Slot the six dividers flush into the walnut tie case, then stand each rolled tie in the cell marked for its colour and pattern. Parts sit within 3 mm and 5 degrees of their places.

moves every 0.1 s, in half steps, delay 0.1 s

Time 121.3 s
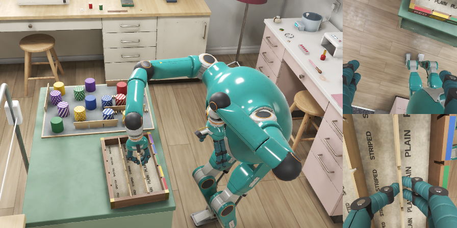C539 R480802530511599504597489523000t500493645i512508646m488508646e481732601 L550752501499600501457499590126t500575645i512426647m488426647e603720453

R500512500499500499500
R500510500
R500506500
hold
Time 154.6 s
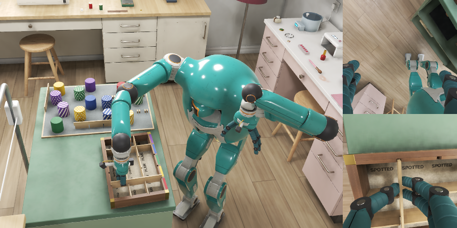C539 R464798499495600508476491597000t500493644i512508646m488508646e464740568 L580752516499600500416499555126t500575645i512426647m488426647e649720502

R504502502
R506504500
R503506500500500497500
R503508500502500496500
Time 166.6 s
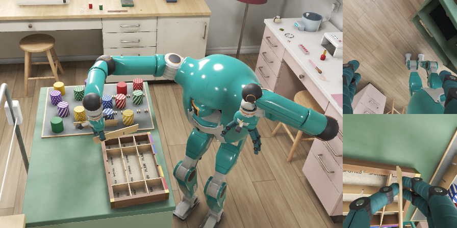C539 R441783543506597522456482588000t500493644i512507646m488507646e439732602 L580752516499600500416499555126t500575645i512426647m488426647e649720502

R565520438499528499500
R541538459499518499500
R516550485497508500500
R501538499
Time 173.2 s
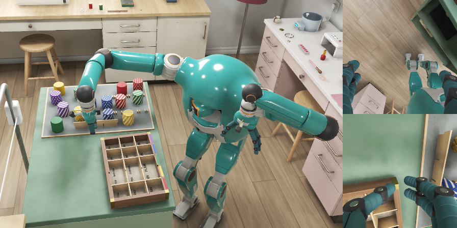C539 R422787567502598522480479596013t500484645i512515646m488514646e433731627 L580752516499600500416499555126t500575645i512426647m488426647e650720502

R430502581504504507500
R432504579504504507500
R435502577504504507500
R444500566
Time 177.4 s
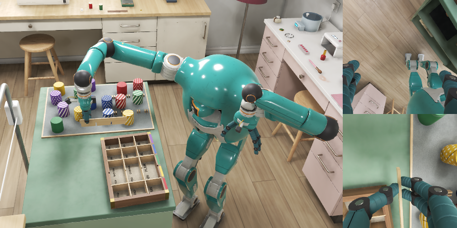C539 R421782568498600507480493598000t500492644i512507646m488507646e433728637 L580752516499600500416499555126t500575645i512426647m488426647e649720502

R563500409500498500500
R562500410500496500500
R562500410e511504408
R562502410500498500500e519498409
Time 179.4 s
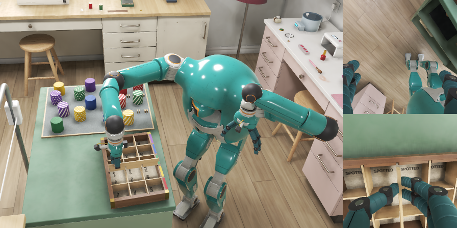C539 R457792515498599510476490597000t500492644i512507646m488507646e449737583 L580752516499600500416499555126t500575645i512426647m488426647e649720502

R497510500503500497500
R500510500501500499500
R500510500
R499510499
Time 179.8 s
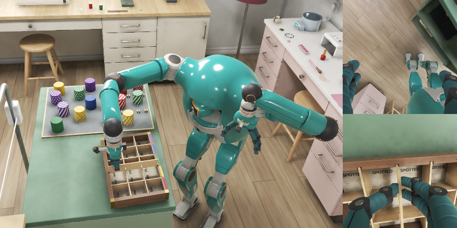C539 R456794515499599511476489597000t500492644i512507646m488507646e450738582 L580752516499600500416499555126t500575645i512426647m488426647e649720502

R500510500
R500510500
R500510500
R500510500
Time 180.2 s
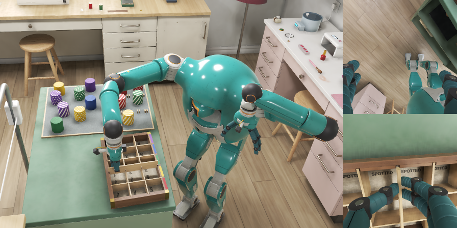C539 R456796515499599511476489597000t500492644i512507646m488507646e450739582 L580752516499600500416499555126t500575645i512426647m488426647e649720502

R500508500500500503500
R501508501498500504500
R503508500497500506500t500526484m500478488
R501506501498500504500
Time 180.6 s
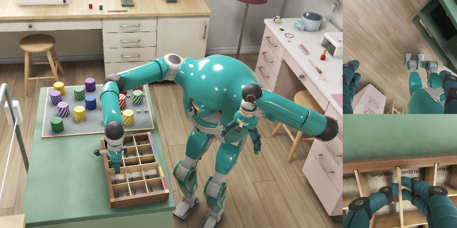C539 R457798515497599510477490597000t500492644i512507646m488507646e449740583 L580752516499600500416499555126t500575645i512426647m488426647e649720502

R504504502500500503500
R506502500
R504504502501500499500
R503506500502500496500
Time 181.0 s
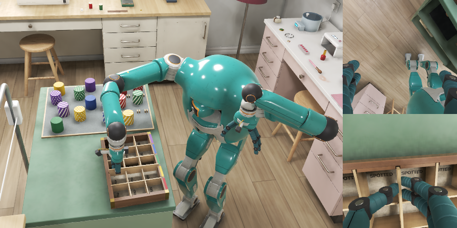C539 R457799515496599510477489597000t500492644i512507646m488507646e449740583 L580752516499600500416499555126t500575645i512426647m488426647e649720502

R501508499
R500510500502500496500
R500508500
R497506500
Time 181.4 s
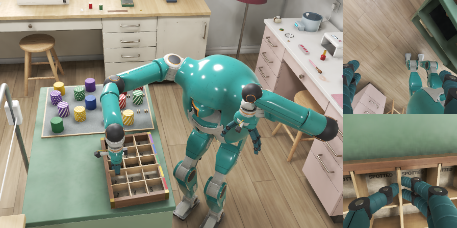C539 R457801515498599511477489597000t500492644i512507646m488507646e449741582 L580752516499600500416499555126t500575645i512426647m488426647e649720502

R497506500
R497508500
R499510499
R500512500
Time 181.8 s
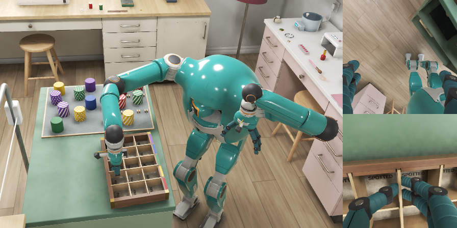C539 R456802515498599511477489597000t500492644i512507646m488507646e450742582 L580752516499600500416499555126t500575645i512426647m488426647e649720502

R500512500499500499500
R500512500500500497500
R500510500
hold
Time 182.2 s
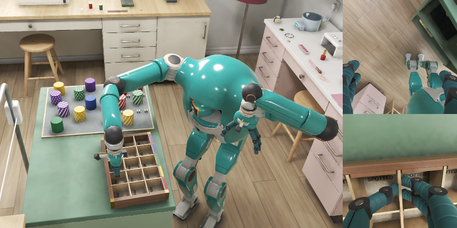C539 R456803515499599511477489597000t500492644i512507646m488507646e449743582 L580752516499600500416499555126t500575645i512426647m488426647e649720502

hold
R499500499
hold
hold
hold
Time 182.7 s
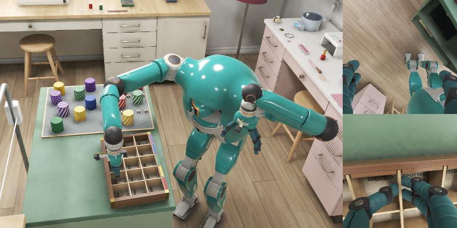C539 R456803515499599511477489597000t500492644i512507646m488507646e450743582 L580752516499600500416499555126t500575645i512426647m488426647e649720502

R500500500
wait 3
Rt500522487i500481490m500481489
Rt500510495i500492496m500491496
Rt500499500i500501500m500501500
Rt500498500i500502500m500502500
Rt500497500i500503500m500503500
Rt500497500i500503500m500503500
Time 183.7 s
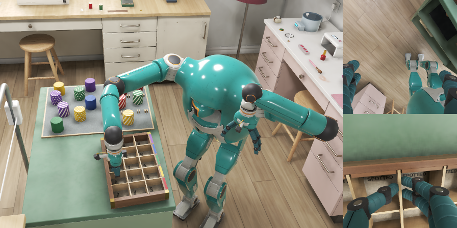C539 R456803515499599511477489597003t500489644i512509646m488510646e450743582 L580752516499600500416499555126t500575645i512426647m488426647e649720502

Rt500497500
Ri500503500m500503500
R500498500t500498500i500503500m500503500
R500480500t500498501
R500460500t500498501i500502501
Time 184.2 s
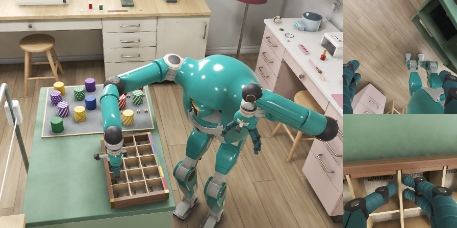C539 R456803515499599511477489597010t500486644i512513646m488513646e450742582 L580752516499600500416499555126t500575645i512426647m488426647e649720502

R500464500t500498501m500501501
R500486503
hold
R500500500
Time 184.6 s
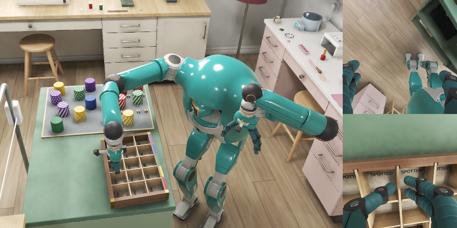C539 R457797515499599511477489597013t500484645i512515647m488515647e449740583 L580752516499600500416499555126t500575645i512426647m488426647e649720502

R500498500t500498500i500502500m500502500
R500474500t500489500i500511500m500511500
R497446503t500481500i500519500m500519500
R481442526t500481500i500519500m500519500
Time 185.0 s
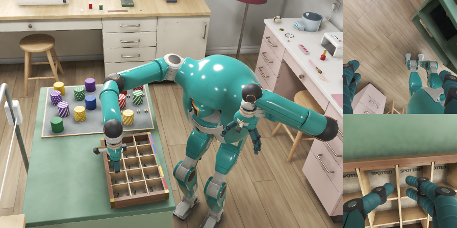C539 R456792515499599511477489597031t500475646i512523647m488523647e450737583 L580752516499600500416499555126t500575645i512426647m488426647e649720502

R460456554497500500500
R443478574
R437494582
R437500582500500500500
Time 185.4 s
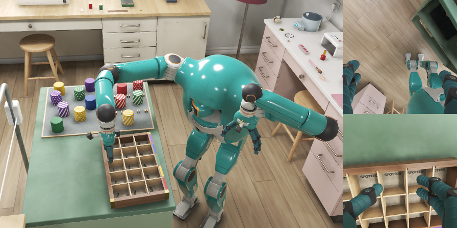C539 R446786530499600510477491597056t500463645i512536647m488536647e440734598 L580752516499600500416499555126t500575645i512426647m488426647e649720502

R437500582497500500500
R437502582
R436502584
R434500582500502500500
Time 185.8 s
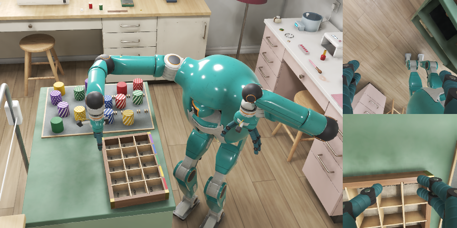C539 R432786548499600508477492597056t500462645i512536647m488536647e434733617 L580752516499600500416499555126t500575645i512426647m488426647e649720502

R436500581497502500500
R437502582e495486580
R439502584e501484581
R437500582497500500500
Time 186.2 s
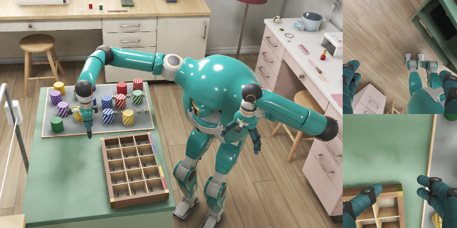C539 R419786566500600506477494597056t500462645i512536647m488536647e433731635 L580752516499600500416499555126t500575645i512426647m488426647e649720502

R436500584
R436500584
R437502582500502500500
R436502581497502500500
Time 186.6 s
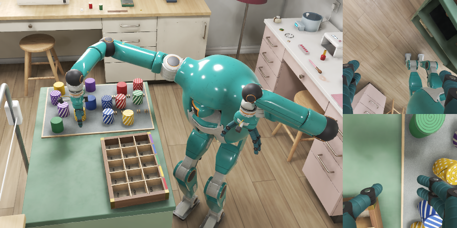C539 R405786584500600505478495597056t500462645i512536647m488536647e435729649 L580752516499600500416499555126t500575645i512426647m488426647e649720502

R436502584
R437500582499500501500
R437500582499500501500
R437502582
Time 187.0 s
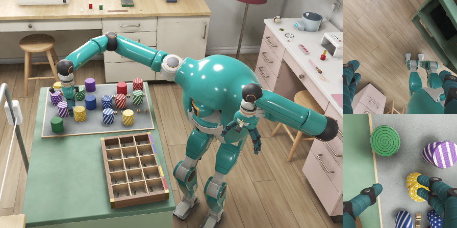C539 R392786602500600503478497598056t500462645i512536647m488536647e438727658 L580752516499600500416499555126t500575645i512426647m488426647e649720502

R440502580499500501500
R446502569497500500500
R455500558
R475502534
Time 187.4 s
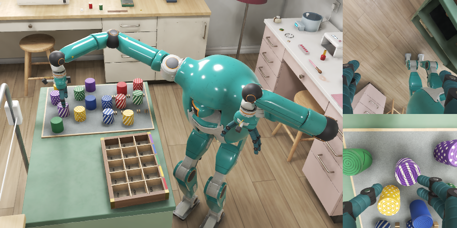C539 R380787617500600501478499598056t500462645i512536647m488536647e439726662 L580752516499600500416499555126t500575645i512426647m488426647e649720502

R491500514
R499500501
hold
hold
hold
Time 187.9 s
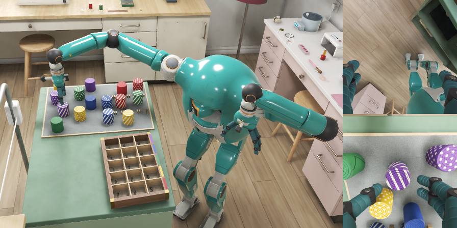C539 R379787619500600502478498598056t500462645i512536647m488536647e439726662 L580752516499600500416499555126t500575645i512426647m488426647e649720502

R502522496t500495500i500505500m500505500
R502544493
R500550494
R500542497
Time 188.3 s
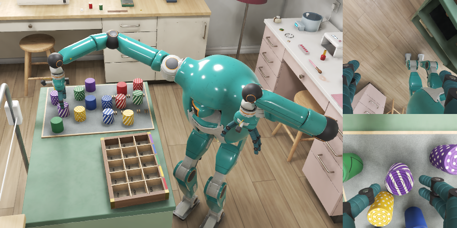C539 R379794618500600502478498598065t500458645i512540647m488540647e438728661 L580752516499600500416499555126t500575645i512426647m488426647e649720502

R500526500
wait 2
R500500500
Rt500504500i500496500m500496500
Rt500505500i500495500m500495500
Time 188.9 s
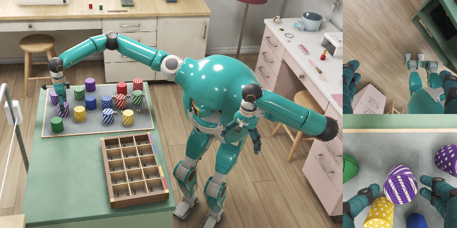C539 R379797617500600502478498598065t500458645i512540647m488540647e438728661 L580752516499600500416499555126t500575645i512426647m488426647e649720502

Rt500505500
Rt500505500i500495500m500495500
Rt500505500i500495500m500495500
Rt500505500i500495500m500495500
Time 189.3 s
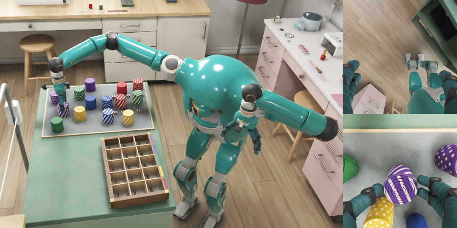C539 R379797617500600502478498598052t500465645i512534647m488534647e438728661 L580752516499600500416499555126t500575645i512426647m488426647e649720502

Rt500505500i500494500m500494500
Rt500501500i500499500m500499500
Rt500506499i500495499m500495499
Rt500512497i500491498m500491498
R500496500t500517496i500488497m500487497
R500470500
R500440500t500516496i500487497m500487497
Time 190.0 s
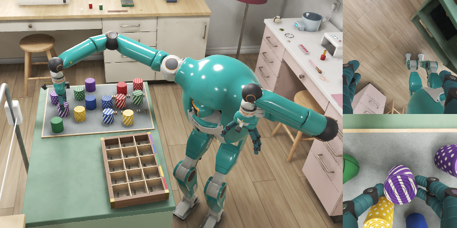C539 R379795617500600502478498598047t500467645i512531647m488532647e438728661 L580752516499600500416499555126t500575645i512426647m488426647e649720502

R503420500t500516496
R509414495
R538434476
R571462453
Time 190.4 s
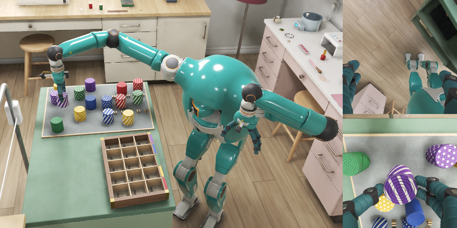C539 R383779615499600501478498598047t500467645i512531647m488532647e440725662 L580752516499600500416499555126t500575645i512426647m488426647e649720502

R587484441
R593496439
R593500439
R593500439499498499500
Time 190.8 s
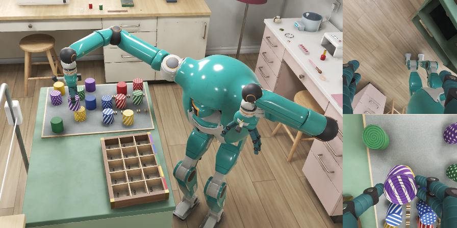C539 R402777602499600502478498598047t500467645i512531647m488532647e441723664 L580752516499600500416499555126t500575645i512426647m488426647e649720502

R595500437
R595500437
R595500437e487504468
R593500439e485502460
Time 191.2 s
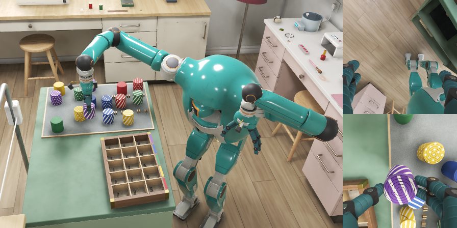C539 R422777589499600502477498597047t500467645i512531647m488532647e439724660 L580752516499600500416499555126t500575645i512426647m488426647e649720502

R595498437500498500500
R594502440
R593500439
R593500439
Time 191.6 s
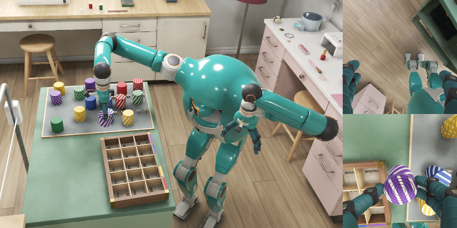C539 R442777575498600502477498597047t500467645i512531647m488532647e435726648 L580752516499600500416499555126t500575645i512426647m488426647e649720502

R592500440500498497500e491502419
R587502441e495502418
R571510453
R549520468
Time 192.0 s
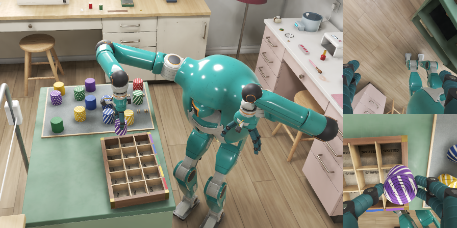C539 R460778563499600502476498597047t500467645i512531647m488532647e433727631 L580753516499600500416499555126t500575645i512426647m488426647e649720502

R526514484
R509506495
hold
hold
R499522501
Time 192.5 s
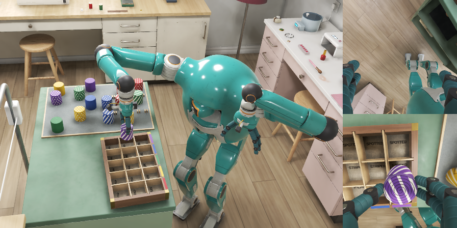C539 R464780561500600502476498597047t500467645i512531647m488532647e433728627 L580752516499600500416499555126t500575645i512426647m488426647e649720502

R501546501
R501554501499500499500
R500552500
R500546500
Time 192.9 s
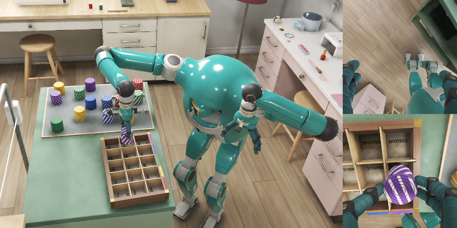C539 R464789561500600501476499597047t500467645i512531647m488532647e433732628 L580752516499600500416499555126t500575645i512426647m488426647e649720502

R500542500
R500532500
R500524500
R500514500
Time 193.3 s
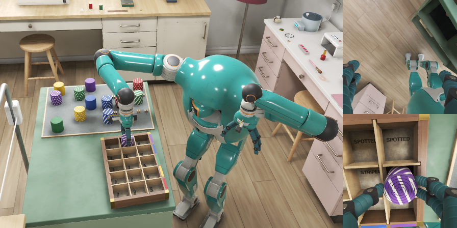C539 R464797561500600501476499597047t500467645i512531647m488532647e432735627 L580752516499600500416499555126t500575645i512426647m488426647e649720502

hold
hold
R500500500
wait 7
Rt500512497i500492498m500491498
Rt500503500i500498500m500497500
Rt500499500i500501500m500501500
Rt500498500i500502500m500502500
Rt500497500i500503500m500503500
Rt500497500i500503500m500503500
hold
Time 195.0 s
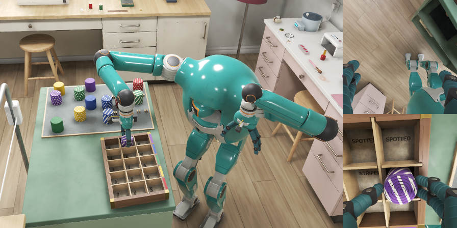C539 R464798561500600501476499597055t500463645i512535647m488535647e432736627 L580752516499600500416499555126t500575645i512426647m488426647e649720502

Rt500499500i500502500
R500494500
R500468500
R494444505
R472442523
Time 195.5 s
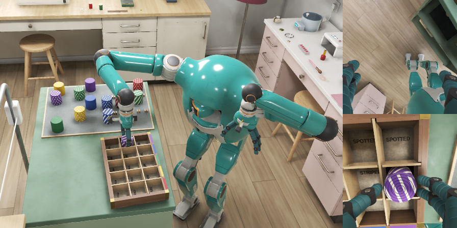C539 R464793561500600501476499597056t500463645i512536647m488536647e432733628 L580752516499600500416499555126t500575645i512426647m488426647e649720502

R449454539
R431476552
R424496559501502501500
R420502560
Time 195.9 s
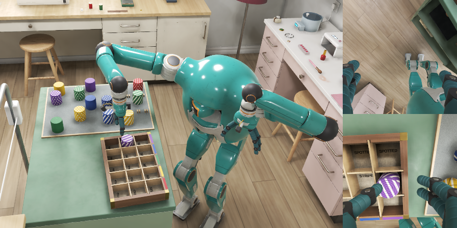C539 R452786570500600501476499597056t500463645i512536647m488536647e434729644 L580752516499600500416499555126t500575645i512426647m488426647e649720502

R420502560
R418502562
R420502563500502500500
R421502562
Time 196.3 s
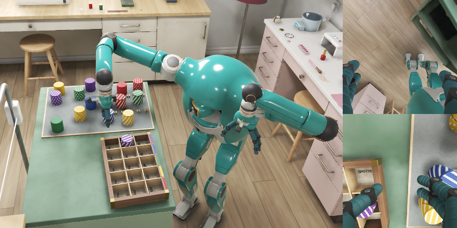C539 R435786584500600501477499597056t500463645i512536647m488536647e438725659 L580752516499600500416499555126t500575645i512426647m488426647e649720502

R420502560
R418502562
R421502562501502501500
R423502561
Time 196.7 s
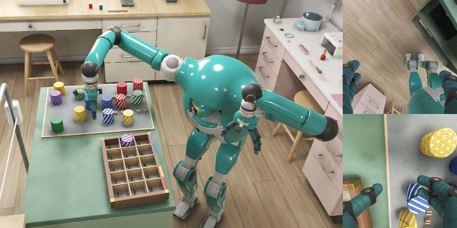C539 R418786597500600501478499597056t500463645i512536647m488536647e443722667 L580752516499600500416499555126t500575645i512426647m488426647e649720502

R424502556
R436502548
R452502536
R475500520
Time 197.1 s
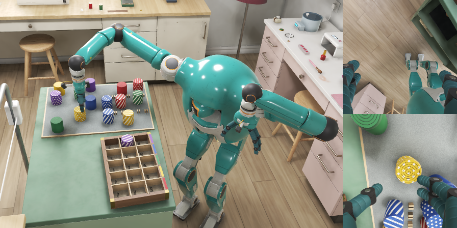C539 R403787609500600501478499598056t500463645i512536647m488536647e444721669 L580752516499600500416499555126t500575645i512426647m488426647e649720502

R493500507
hold
hold
R499522499t500495500i500505500m500505500
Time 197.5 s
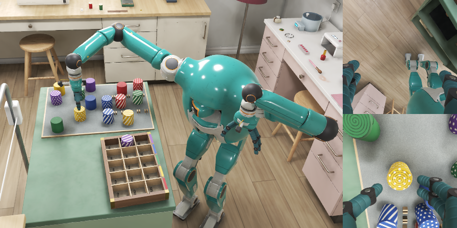C539 R401787610499600502478498598056t500463645i512536647m488536647e444721670 L580752516499600500416499555126t500575645i512426647m488426647e649720502

R499542499
R501550499
R501544499
R500528500
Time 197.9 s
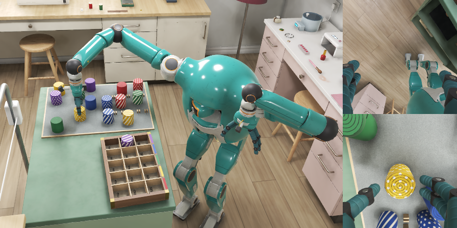C539 R401796610499600502478498598065t500458645i512541647m488541647e443722668 L580752516499600500416499555126t500575645i512426647m488426647e649720502

hold
R500500500
hold
Rt500504500i500496500m500496500
Rt500505500i500495500m500495500
Rt500505500i500495500m500495500
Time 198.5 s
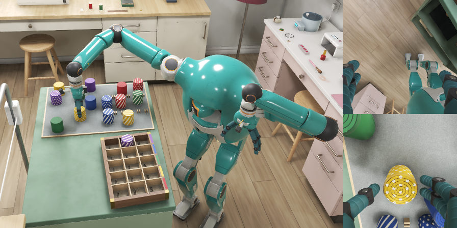C539 R401797610499600502478498598062t500460645i512539647m488539647e443722668 L580752516499600500416499555126t500575645i512426647m488426647e649720502

Rt500505500i500495500m500495500
Rt500505500i500495500m500495500
Rt500505500i500495500m500495500
Rt500505500i500495500m500495500
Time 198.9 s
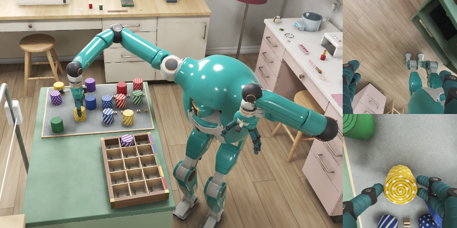C539 R401797610499600502478498598051t500465646i512534647m488534647e443722668 L580752516499600500416499555126t500575645i512426647m488426647e649720502

Rt500501500i500499500m500499500
Rt500507499i500495499m500495499
Rt500513497i500491498m500490498
R500496500t500517495i500488497m500488497
R500472500t500516496
R500444500t500516496i500487497m500487497
R500424500
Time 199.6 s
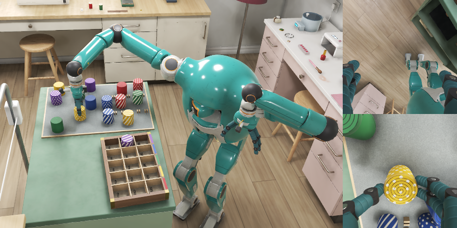C539 R401793610499600502478498598047t500468645i512532646m488532647e444721669 L580752516499600500416499555126t500575645i512426647m488426647e649720502

R505420493
R520434465
R538458435
R549480414
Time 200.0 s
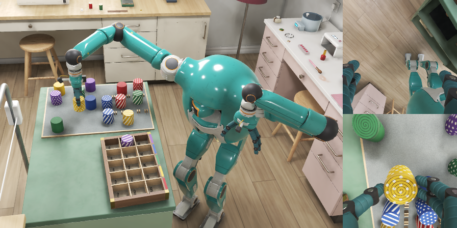C539 R404778605499600501478499598047t500468645i512532646m488532646e443722667 L580752516499600500416499555126t500575645i512426647m488426647e649720502

R552494409
R553500407
R556500407
R555500409e476522424
